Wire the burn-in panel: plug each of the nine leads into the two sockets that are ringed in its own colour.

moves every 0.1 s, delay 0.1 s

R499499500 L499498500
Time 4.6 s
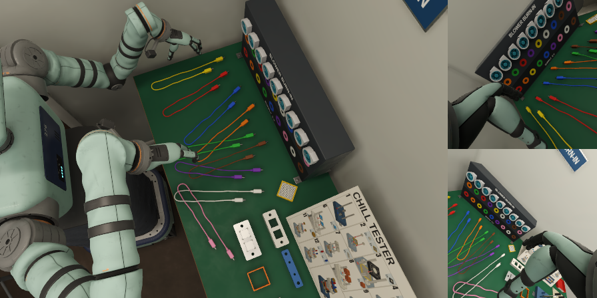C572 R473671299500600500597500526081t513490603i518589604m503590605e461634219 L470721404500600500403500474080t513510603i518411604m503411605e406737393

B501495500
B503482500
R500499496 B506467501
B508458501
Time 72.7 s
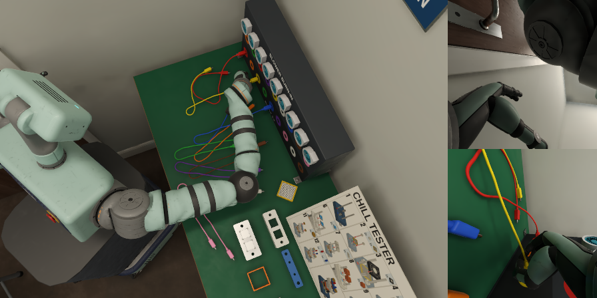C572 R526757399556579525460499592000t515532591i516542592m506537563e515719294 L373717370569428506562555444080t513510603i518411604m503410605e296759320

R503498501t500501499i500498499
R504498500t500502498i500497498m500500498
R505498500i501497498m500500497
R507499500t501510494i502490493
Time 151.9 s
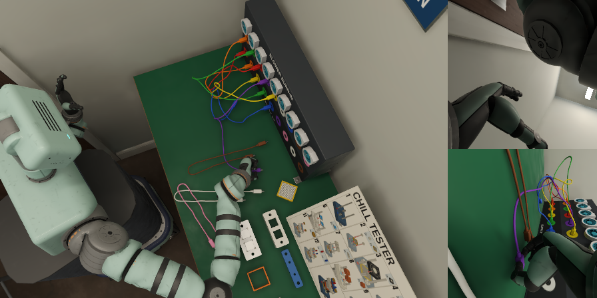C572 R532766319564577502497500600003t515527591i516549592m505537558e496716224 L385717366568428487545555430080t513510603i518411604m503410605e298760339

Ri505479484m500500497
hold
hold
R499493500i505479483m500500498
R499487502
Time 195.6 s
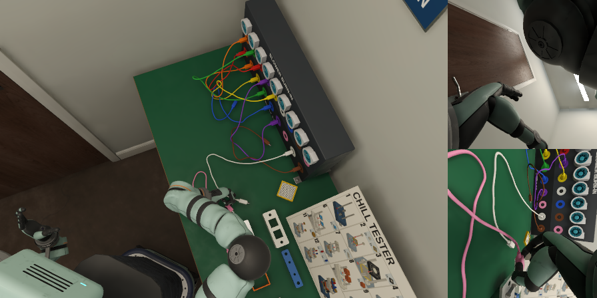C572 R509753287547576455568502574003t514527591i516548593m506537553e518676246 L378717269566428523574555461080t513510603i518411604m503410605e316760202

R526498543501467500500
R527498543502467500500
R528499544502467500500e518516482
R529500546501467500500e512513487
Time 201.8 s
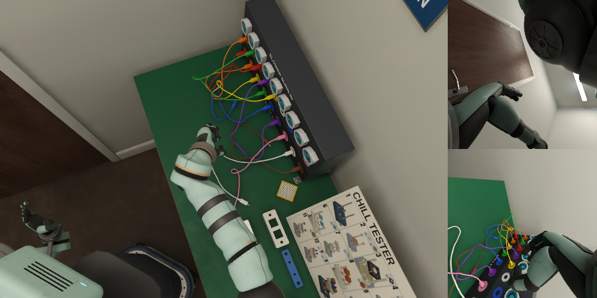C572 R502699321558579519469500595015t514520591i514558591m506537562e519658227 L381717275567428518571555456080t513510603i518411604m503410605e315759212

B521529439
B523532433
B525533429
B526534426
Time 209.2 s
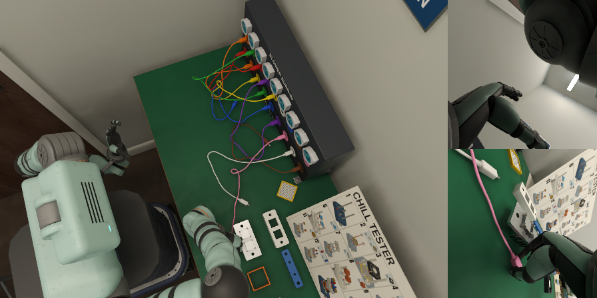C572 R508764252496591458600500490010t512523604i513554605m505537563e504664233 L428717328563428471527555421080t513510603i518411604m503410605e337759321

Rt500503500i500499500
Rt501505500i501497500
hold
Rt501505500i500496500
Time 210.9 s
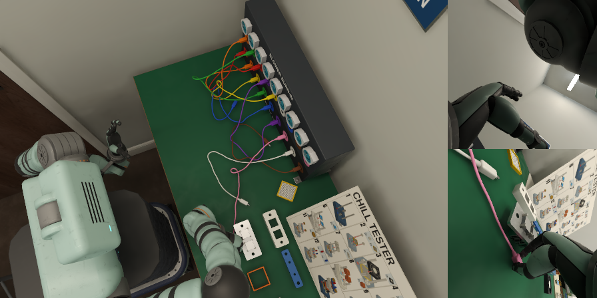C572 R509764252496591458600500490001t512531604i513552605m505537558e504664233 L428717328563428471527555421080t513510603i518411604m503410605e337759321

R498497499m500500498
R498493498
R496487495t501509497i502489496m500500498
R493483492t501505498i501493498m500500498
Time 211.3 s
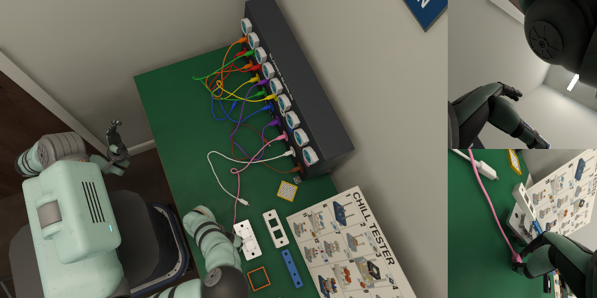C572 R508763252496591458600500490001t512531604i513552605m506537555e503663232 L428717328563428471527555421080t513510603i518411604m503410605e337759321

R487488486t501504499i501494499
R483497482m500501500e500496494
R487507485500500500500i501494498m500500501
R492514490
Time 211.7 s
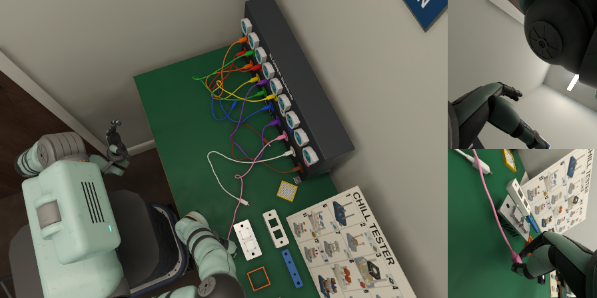C572 R503759247496591458600500491002t513530605i513551606m506537554e501658229 L428717328563428471527555421080t513510603i518411604m503410605e337759321

R495513495
R497507498t500505499i500496499
R499502499t500502500i500499500
Rt500499500i500501500
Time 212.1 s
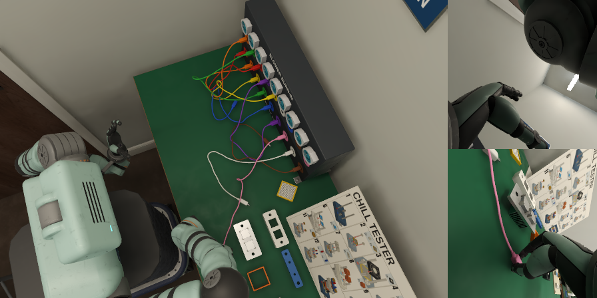C572 R501764244496591458600500491002t512530605i513551605m506537555e503662232 L428717328563428471527555421080t513510603i518411604m503410605e337759321

Rt500498500i500501500
Rt501497500i500502500
Rt501497500i500503500
Rt501492500i500507500m500500501
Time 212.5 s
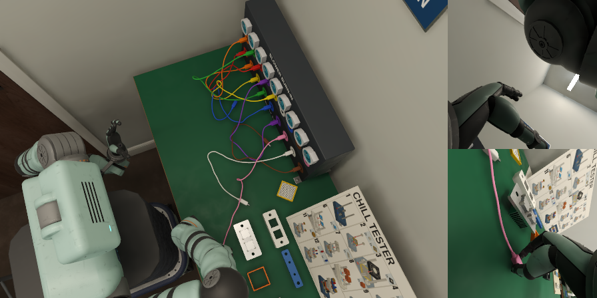C572 R501764244496591458600500490004t512528605i513552605m506537555e503662232 L428717328563428471527555421080t513510603i518411604m503410605e337759321

Rt501491500i500509501m500501503
Rt501490500i500509501
Rt501492500i499508501m500501503
Ri499508501m500500502
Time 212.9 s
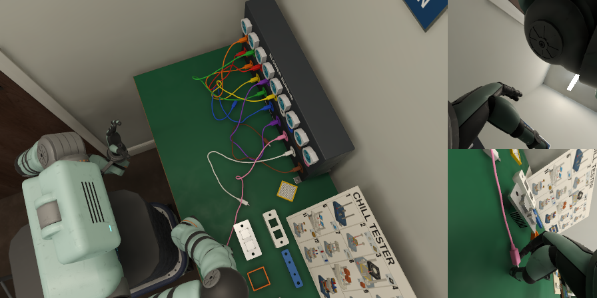C572 R501764244496591458600500490013t512521604i513556605m506538557e503662232 L428717328563428471527555421080t513510603i518411604m503410605e337759321

Rt501497500m500498504
Rt500503500i501500500
R500496499t501509499i501493499m500499502
R500490499t501514498i502488498m500500498
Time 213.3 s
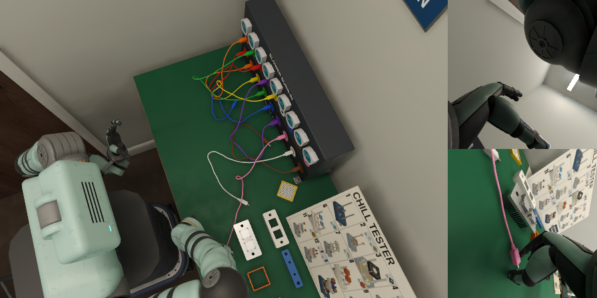C572 R501764244496591458600500490017t513518604i513560605m506536561e503662231 L428717328563428471527555421080t513510603i518411604m503410605e337759321

R499480499t501513497i501488497m500500497
R499472499t499497501i499503501m500500502
R499469499m500500502
R499471499t499491502
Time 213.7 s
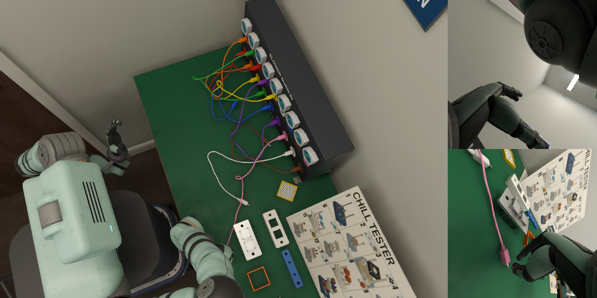C572 R501755244496591458600500491004t513527603i513552604m506536560e498653225 L428717328563428471527555421080t513510603i518411604m503410605e337759321

R500478500m499500501e494488485
R500486500
R500493499
hold
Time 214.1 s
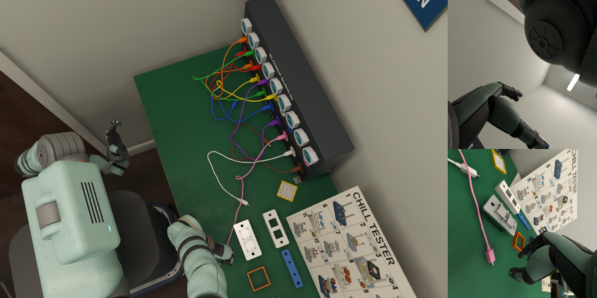C572 R501747244496591458600500491013t512521604i513557606m505536562e496649221 L428717328563428471527555421080t513510603i518411604m503410605e337759321

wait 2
Rt500497501i500505501
Rt500487502i499514502
Rt500480501i499525500
Rt501473498i500526497
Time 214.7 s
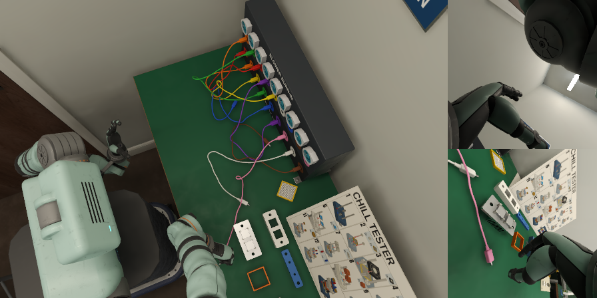C572 R501747244496591458600500490019t512517605i513562607m505536562e496649221 L428717328563428471527555421080t513510603i518411604m503410605e337759321

hold
Rt500486497i501509497
hold
Rt500497499
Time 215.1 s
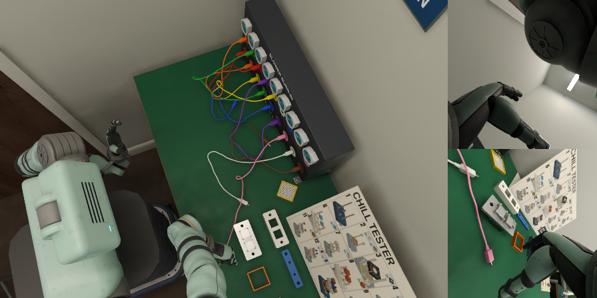C572 R501747244496591458600500490056t513492604i512584605m505536562e496649221 L428717328563428471527555421080t513510603i518411604m503410605e337759321

Rt500499500
hold
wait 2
R500494499t500505501i500496499
R500487499t500509500i500490492
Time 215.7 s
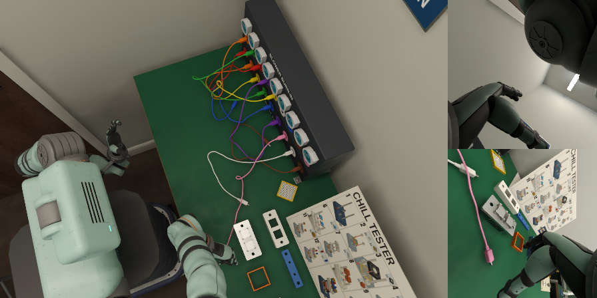C572 R501746244496591458600500490059t513489603i513585605m505536562e496649221 L428717328563428471527555421080t513510603i518411604m503410605e337759321

R499477499t500511496i500488491
R498469499t500512491i500489487
R499466500t500512487i500490491e491490475
R500467500t500511490i501490495e495495475
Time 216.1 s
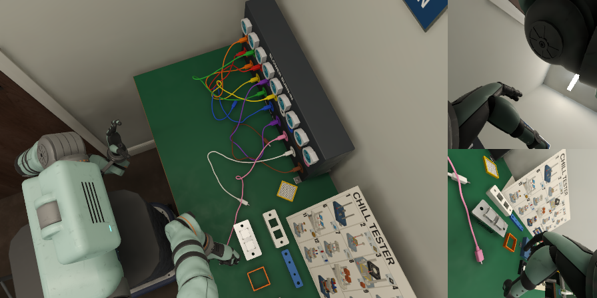C572 R501734244496591458600500491035t513505597i513569593m505536562e490643211 L428717328563428471527555421080t513510603i518411604m503410605e337759321

R500476499t500511494i501490499e496497482
R499485499t501510497i501495500e498499490
R499492499t501506499i501495500e500501496
hold
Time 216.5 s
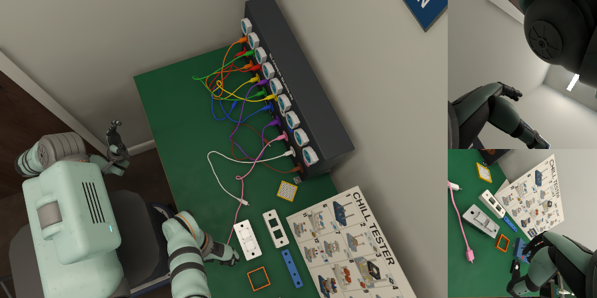C572 R501727244496591458600500491020t513516591i514561592m505536562e489642206 L428717328563428471527555421080t513510603i518411604m503410605e337760321

Ri500498500
hold
Rt500501500
Rt500500499i500499500
R500506500t500502500i500500499e491497508 L500505500e501504505
R501515500i500498499e481497515 L501514500e506516460
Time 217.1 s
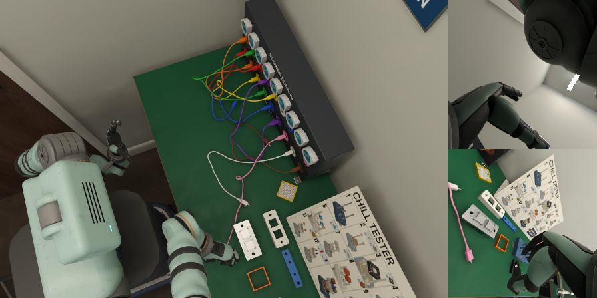C572 R501727244496591458600500490016t514518590i514558592m505536562e489642205 L428717328563428471527555421080t513510603i518411604m503410605e337759321

R501520501t500504499i500496498m500500498e487508512 L504525502499500502500e509522440
R500521499500500500500t500506498i501493498m501500497e504522501 L507530502498500505500e507519469
R500516498t500501500i500501501m500500501e515530491 L507527501499500504500e503517494
R498508499t500499501e513525489 L504518501499500502500e502514501
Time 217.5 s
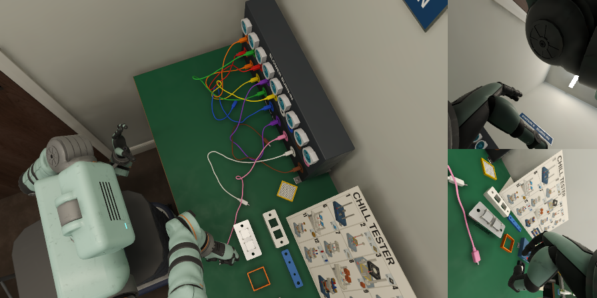C572 R501737244495591458600501490010t514523589i515554590m505536560e488649208 L431730329566430472524555420080t513510603i518411604m503410605e340769307

R497499499500500499500m500500502e506511493 Le501506501
hold
hold
hold
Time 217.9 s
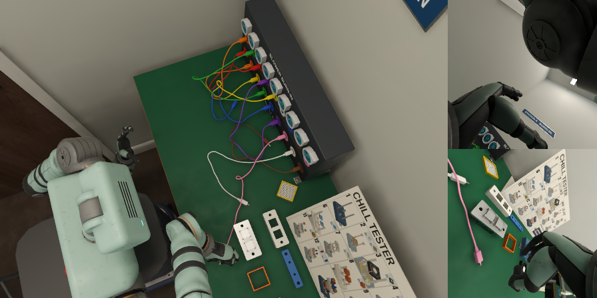C572 R501737244496591458600500491013t514521590i514558592m505536562e489652206 L431733329567431473524554419080t513510603i518411604m503410605e340770307

R500500500 L501500500
B498501500
B490507498
B480516496
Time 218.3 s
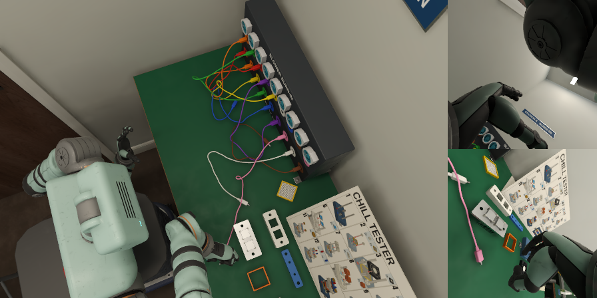C572 R501738244496591458600500491014t514521591i514558592m505536562e489652206 L432733329567431473523554419080t513510603i518411604m503410605e340770307

B473521495
B475519496
B485511498
hold
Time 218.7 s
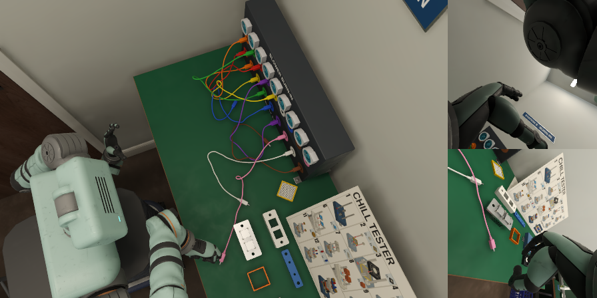C572 R487737246496591458599499489014t514521591i514558592m505536562e475651209 L418733332566430472523554419080t513510603i518411604m503410605e328770311

hold
hold
hold
hold
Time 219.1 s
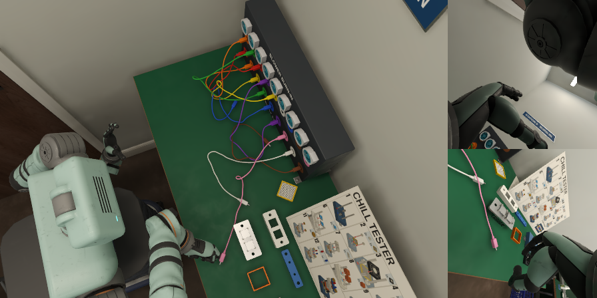C572 R488738246495591458599500489014t514521591i514558592m505536562e475652209 L420733332567431472522555419080t513510603i518411604m503410605e327770311

hold
hold
hold
hold
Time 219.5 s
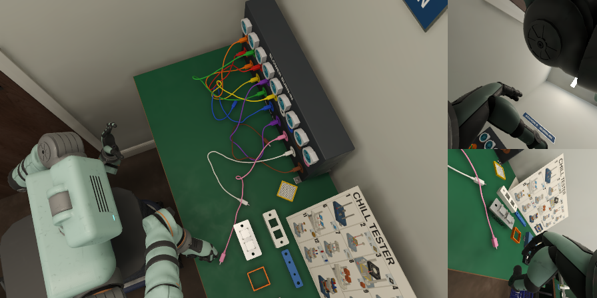C572 R487738246496591458599500489014t514521591i514558592m505536562e475652209 L419733332567431472522554419080t513510603i518411604m503410605e327770311

R499499499
R503503499499502500500e510507502
R510510500499505500500e520514505
R519517500498509501500e527522509
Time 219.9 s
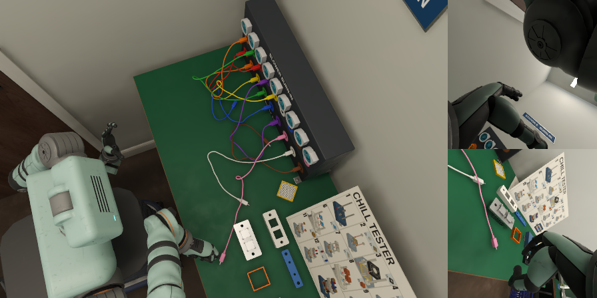C572 R488738246495590457599500488014t514521591i514558592m505536562e476653209 L419733332567431472523554419080t513510603i518411604m503410605e327770311

R526521499496513501500e527524514
R527526499495515501500e523523520
R522528500496514500500e520522523
R513524500498508500500
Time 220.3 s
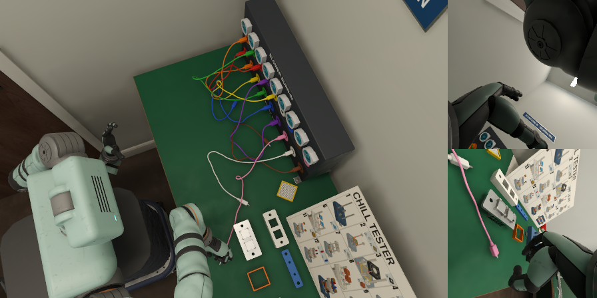C572 R498748246484588454595501469014t514521591i514558592m505536562e487662215 L419733332567431472522554419080t513510603i518411604m503410605e327770311

R505516499499503500500
R500508499
hold
hold
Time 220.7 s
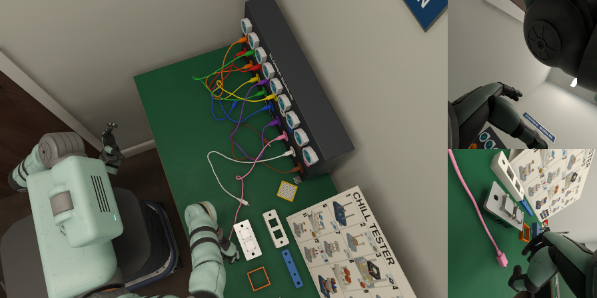C572 R502757246480586454592500462014t514521591i514558592m505536562e492668220 L419733332567431472522554419080t513510603i518411604m503410605e327770311

hold
R500503500
R500508500500499499500
R500515500500498499500
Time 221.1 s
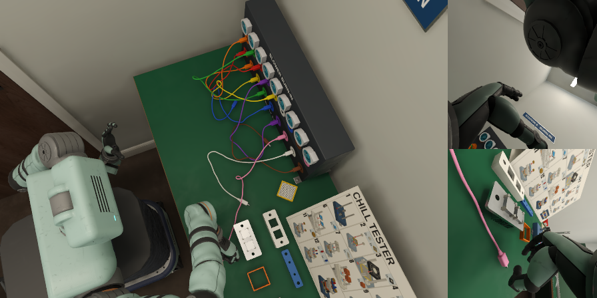C572 R502757246481586454592500462014t514521591i514558592m505536562e492668221 L419733332567431472522554419080t513510603i518411604m503410605e327770311

R500519500501498500500
R500517499
R499511499
R499504499
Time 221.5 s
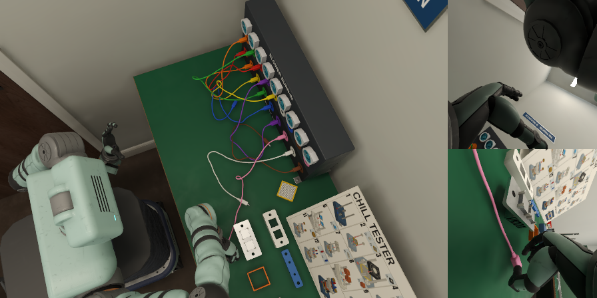C572 R502765246482587454593500464014t514521591i514558592m505536562e495673224 L419733332567431472522554419080t513510603i518411604m503410605e327770311

hold
hold
Rt500503500i500497500
Rt501505500i501495500
R499499500
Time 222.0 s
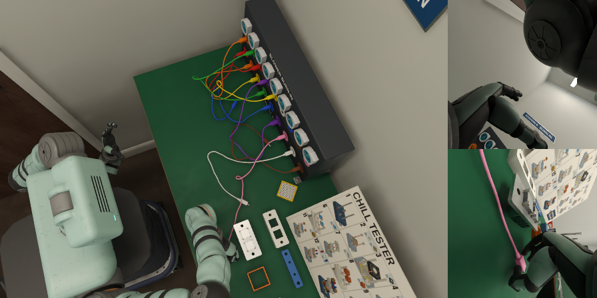C572 R502767246482587454593500464012t514522591i514557592m505536562e496674224 L419733332567431472522554419080t513510603i518411604m503410605e327770311

Ri501495500
Rt500502500i500495500
Ri500495500
Rt500502500i500495500
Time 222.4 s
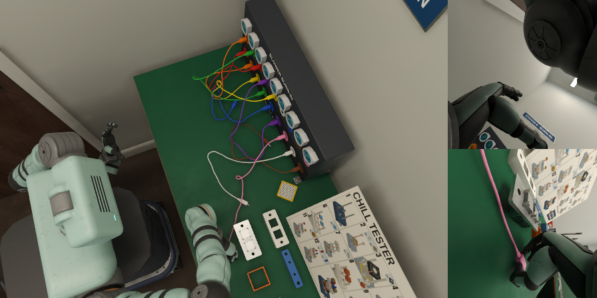C572 R502767246482587454593500464005t515526591i515550592m505536562e496674224 L419733332567431472522554419080t513510603i518411604m503410605e327770311

Rt500498499i500499499
Rt501507496i502492495m500501499
Rt502516491i503485489m500500497
Rt503522487i504481486
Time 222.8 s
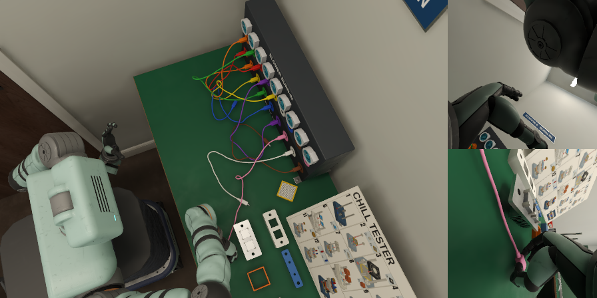C572 R502767246482587454593500464004t515526590i516548591m505536562e496674224 L419733332567431472522554419080t513510603i518411604m503410605e327770311

Rm500500497
Rt503522487i504480485m500500497
Ri504479485
Rm500500497
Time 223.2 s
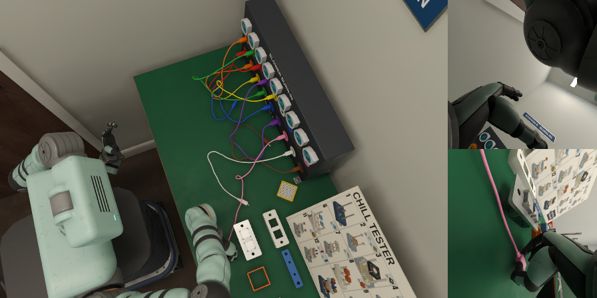C572 R502767246482587454593500464003t515527590i516548592m505536558e496674224 L419733332567431472522554419080t513510603i518411604m503410605e327770311

Rt503522485i505479484
hold
R499498499m500500498
R499493499
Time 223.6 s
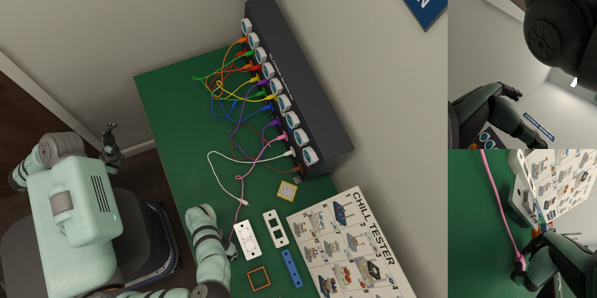C572 R502767246482587454593500464003t515527591i515548592m505536555e496674224 L419733332567431472522554419080t513510603i518411604m503410605e327770311

R500486501500499500500
R503476507500493500500m500501499e494491492
R507468515500485499500e493489490
R511469523499478499500e496493492
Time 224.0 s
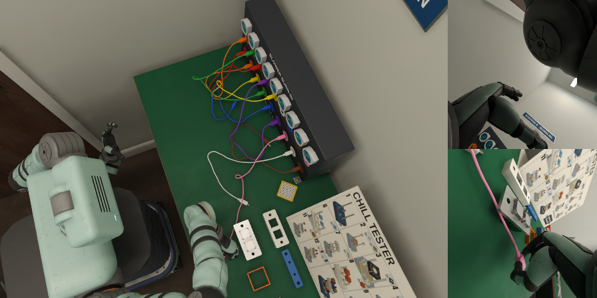C572 R503759249486587453596500472003t516527591i515548592m505537554e494671222 L419733332567431472522554419080t513510603i518411604m503410605e327770311

R514473530499473500500
R515478531500471500500
R516482530500471499500
R516485528500471499500
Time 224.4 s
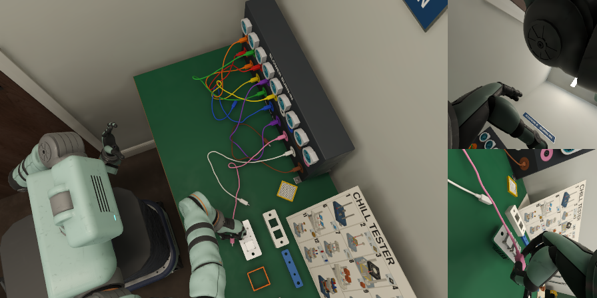C572 R511748262507586450599500512003t516527591i515548592m505537553e493669218 L419733332567431472522554419080t513510603i518411604m503410605e327770311

R515486527500470499500
R515487526500470499500
R516488526500470499500
R516489525500470500500
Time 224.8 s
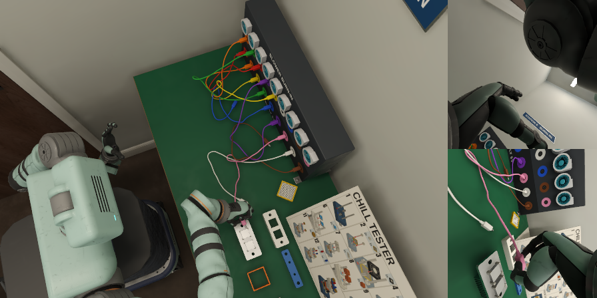C572 R519742274529586457584499555003t516527591i515548592m505537553e497676212 L419733332567431472522554419080t513510603i518411604m503410605e327770311

R516489525500470500500
R517490525501470499500
R518491525501470499500
R519491525500470500500
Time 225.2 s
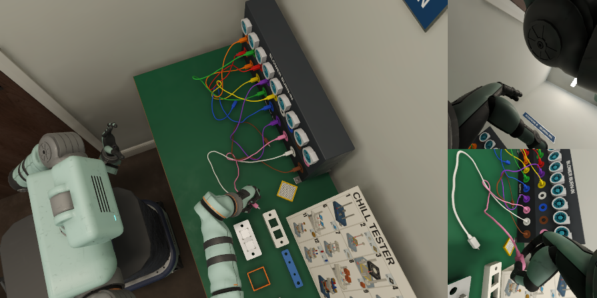C572 R527738286545585474551499586003t516527591i515548592m505537553e502685205 L419733332567431472522554419080t513510603i518411604m503410605e327770311

R520492526500470500500
R522493527501470500500
R524494527501470499500
R528495528500470499500
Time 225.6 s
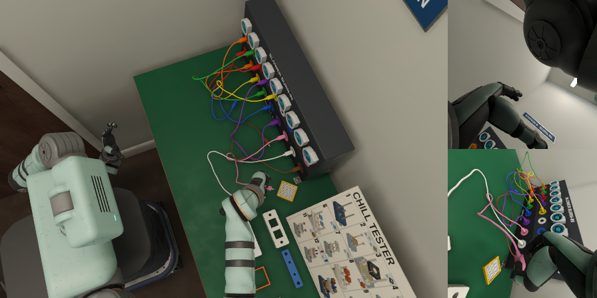C572 R538734300553585498502501600003t516527591i515548592m505537553e505694206 L419733332567431472522554419080t513510603i518411604m503410605e327770311

R532496529500471500500
R533498526501476500500
R531501521501481499500
R523502514501489499500
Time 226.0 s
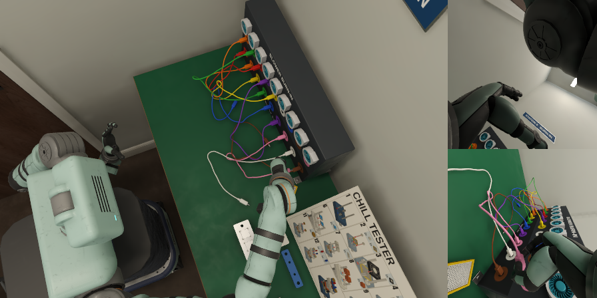C572 R551733311550585515468501595003t516527591i515548592m505537553e508702216 L419733332567431472522554419080t513510603i518411604m503410605e327770311

R514502508501496500500
R506501503
R501500500
hold
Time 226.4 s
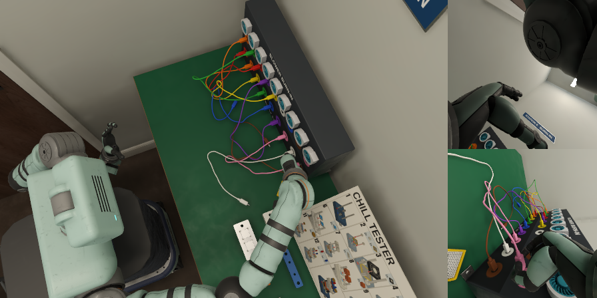C572 R557735314549585520462501592003t516527591i515548592m505537553e508707225 L419733332567431472522554419080t513510603i518411604m503410605e327770311

hold
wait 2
Rt501522485i505479483m500501499
R498498500
hold
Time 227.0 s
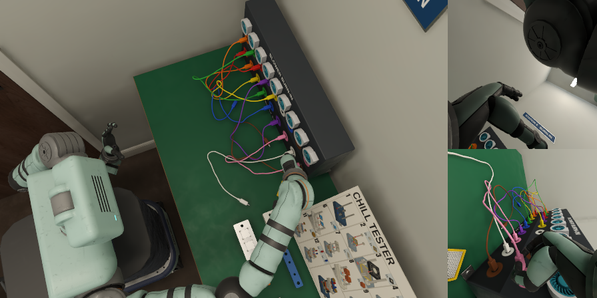C572 R557735315549585520462501592003t515527591i515548592m505538553e508707225 L419733332567431472522554419080t513510603i518411604m503410605e327770311

hold
hold
R502498501
R504498502501501499500
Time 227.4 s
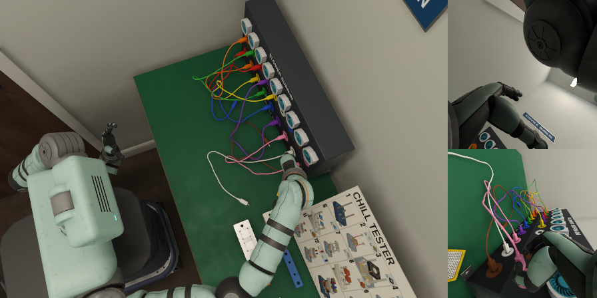C572 R558735315549585520462501592003t515528591i515548592m505538553e508707226 L419733332567431472522554419080t513510603i518411604m503410605e327770311

R505498502
R505498502
R505497502
R506498502
